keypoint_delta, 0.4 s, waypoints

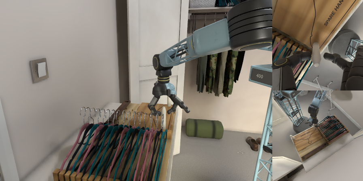R 142 424 942, 5 100 0, 96 -5 28, 36, tips 0 -31 158, 30 123 159, 0 28 160, -30 120 160. Base. Camera 541, 0 30 96, 100 1 0

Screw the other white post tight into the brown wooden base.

R500501498517499478475499538t500500500i500502498m500500500r500504497 B500500500
